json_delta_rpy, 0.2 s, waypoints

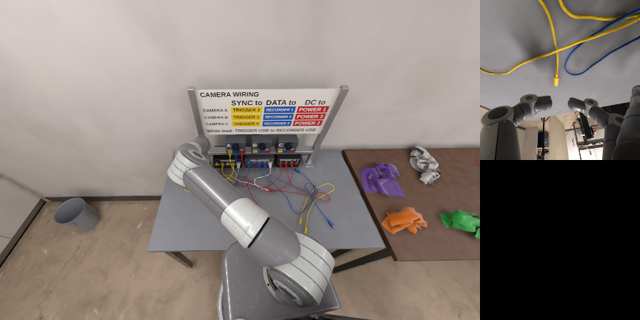R 531 277 68, -52 8 -85, -36 -92 13, 26, tips 0 -25 158, 30 125 157, 0 24 160, -30 125 157. Base. Camera 15 146 989, 61 -9 -79, -14 -99 0

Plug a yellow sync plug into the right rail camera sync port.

{"arm": {"position": {"x": 1.7, "y": -2.3, "z": -20.0}, "rotation": {"roll": 0.4, "pitch": -0.6, "yaw": -3.0}, "thumb": {"thumb_x": 0.0, "thumb_y": 0.1, "thumb_z": 0.0}, "middle": {"middle_x": 0.0, "middle_y": 0.4, "middle_z": -0.1}, "ring": {"ring_x": 0.0, "ring_y": 0.9, "ring_z": -0.9}}, "base": {"forward": 0.4, "left": 0.0, "turn_left": 0.0}}
